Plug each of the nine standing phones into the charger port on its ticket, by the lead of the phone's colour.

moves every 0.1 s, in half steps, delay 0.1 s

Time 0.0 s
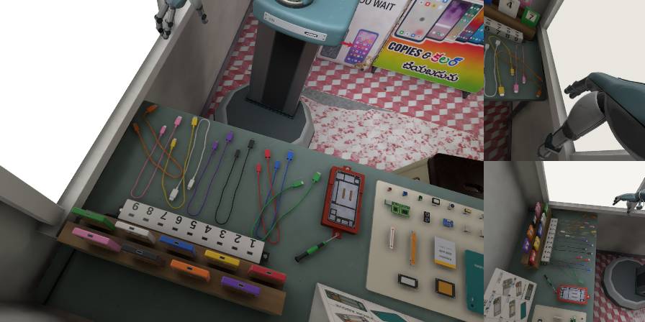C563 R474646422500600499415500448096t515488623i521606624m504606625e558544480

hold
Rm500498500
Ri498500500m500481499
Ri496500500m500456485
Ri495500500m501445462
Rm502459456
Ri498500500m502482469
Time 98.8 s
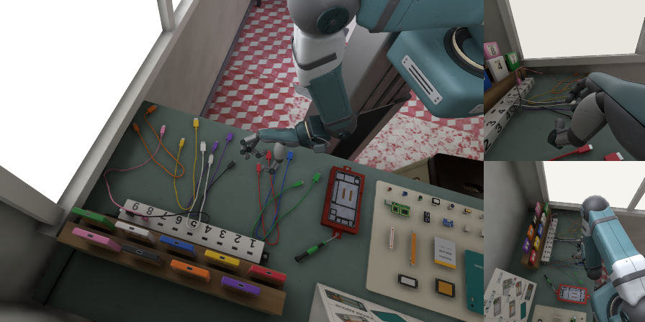C563 R521678337453569444418488556021t517521606i517572608m506543574e533568347

R511502502508496499500 B500500500
R523504504518490497500
R533508505525486498500
R537508506530482499500
R539510504531480498500
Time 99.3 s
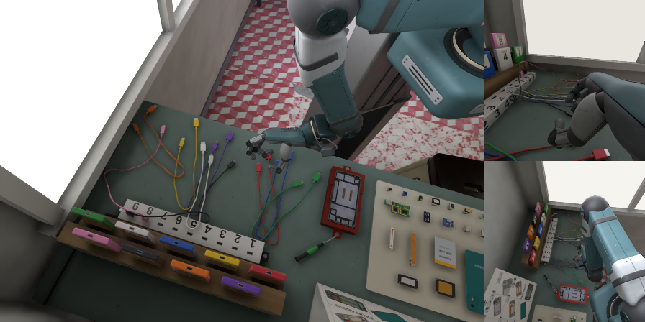C563 R529680338460579455412479543021t517521606i517572608m506543574e533569347

R539510504532480496500
R541510504530480496500
R541510504530480496500
R539510504530478496500
R539510504531478498500
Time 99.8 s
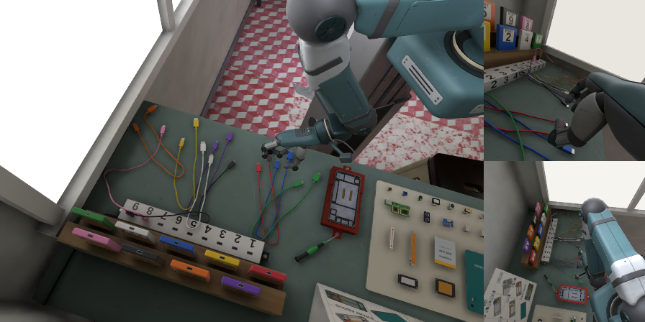C563 R539683340469590471406474521021t517521606i517572608m506543574e534571346

R540510503528478498500
R540510503528478498500
R539510504528476498500
R539510504528476498500
R539510504528476498500
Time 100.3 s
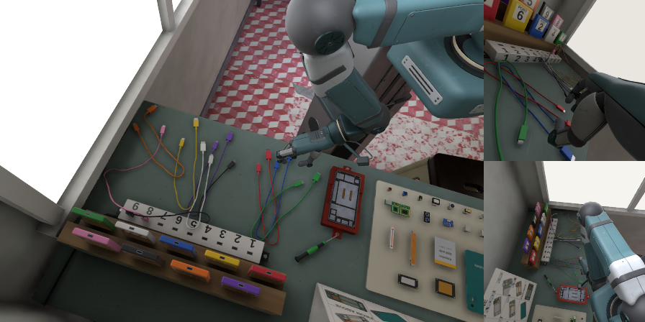C563 R550687342475596492404474490021t517521606i517572608m506543574e534575344

R539512504527476497500
R539512504527474497500
R539510504525474498500
R539510504524474500500
R537512503524474500500
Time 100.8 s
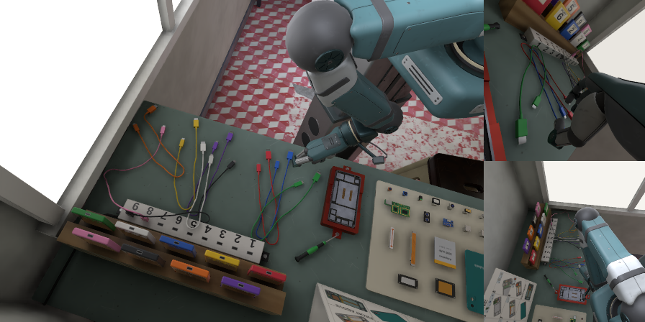C563 R560689344476597508409480464021t517521606i517572608m506543574e535581341

R530510502520478499500
R521506503514484499500
hold
R504500501
R500500500500500500500
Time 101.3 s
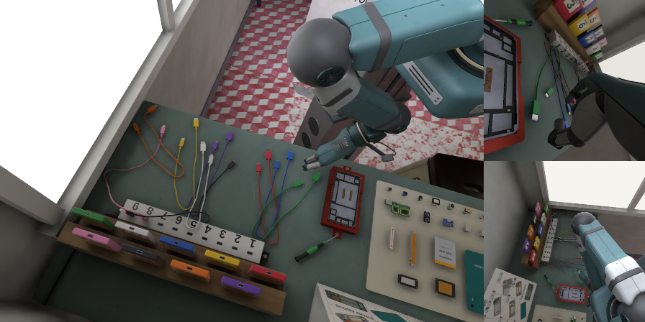C563 R565691345475595516414485451021t517521606i517572608m506543574e536585339

hold
R500500500500498500500
R502502494504492501500
R506504490507484504500
R507506485512478508500
R510508482515472507500
R511510481516470509500
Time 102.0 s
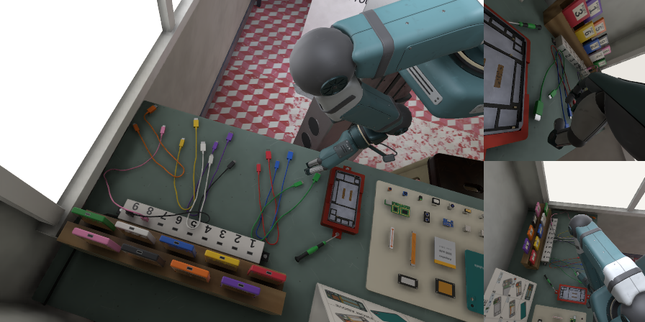C563 R566692343469593519421486440021t517521606i517572608m506543574e538588333

R511508481515470510500
R510508482515470510500
R512510484515472510500
R512512484514472512500
R512514484514472512500
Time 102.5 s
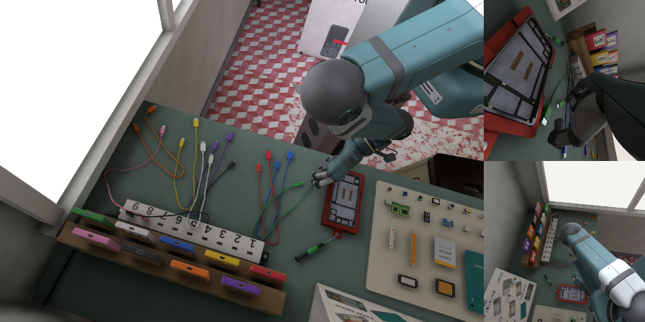C563 R568694338453586521444491417021t517521606i517572608m506543574e544594323

R507516485509480508500
R505518491505488504500
R501518498
R500518500
R499514502
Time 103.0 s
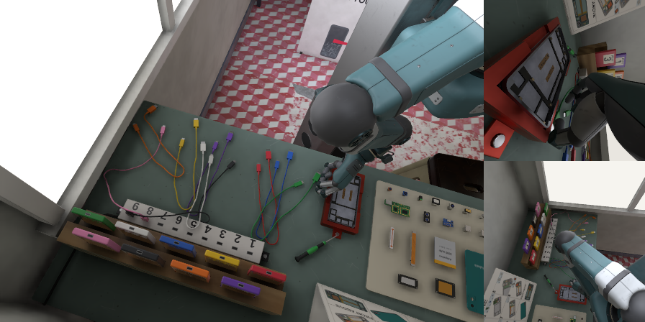C563 R569699336448583521454493412021t517521606i517572608m506543574e547598320

R497510500500500500500
R496508502500502500500
R492506503500504500500t500500501
R483504504500506500500
R479504506500508500500
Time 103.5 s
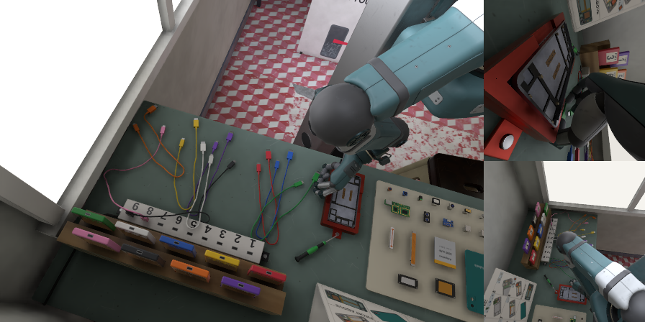C563 R568700336448583522452493413021t516522605i517572608m506543574e546598322

R476502506500508500500t501499503
R474502506500508500500
R474504506500508500500t501498503
R475504505498508499500
R482504503
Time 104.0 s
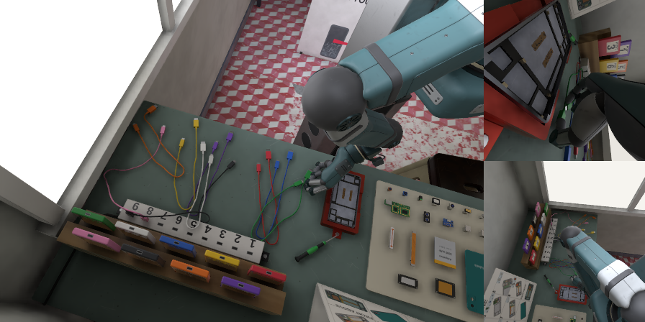C563 R562700339451583526445494417021t516522607i517572608m506543574e542594327

R492502501499502502500
R500500500t501500499
hold
hold
R502484501495504496500t500505499i500495500
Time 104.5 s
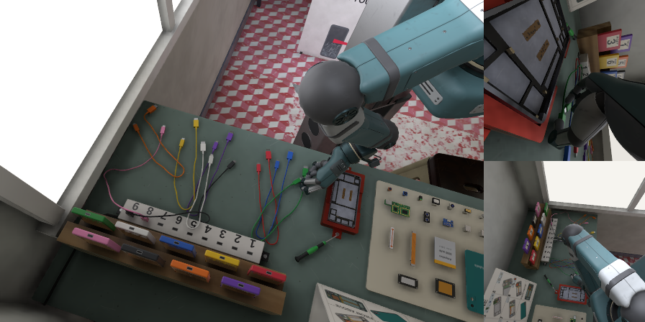C563 R561701339450583526444493417022t517521607i517572608m506543574e542594328

R506468502491510495500
R505472504485518493500i500495500
R505484507479524490500t500502500
R503490508478528489500i500499500
R503494508478528489500t500499500i500498500
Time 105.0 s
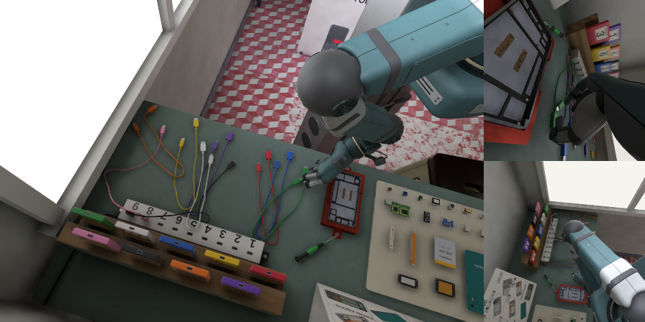C563 R562695340461590521430486430014t517526606i517567608m506543574e539589330

R503496508478528489500t500503499i501495498m500500498
R503496508479526490500t500501500i500498500m500501500
R503496508479526490500i500501500m500500501
R503498508478528492500
R503498508478528492500
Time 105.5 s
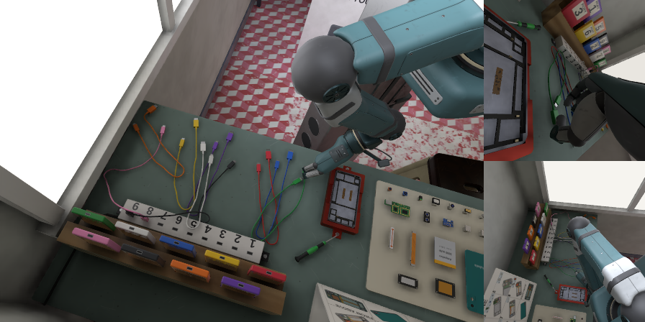C563 R564695342474596510413482453012t517527606i518566607m506543574e538588336

R503498508479528490500i500501500
R503498508479528490500
R505498510478528492500
R505498510478528492500
R505500510480528493500
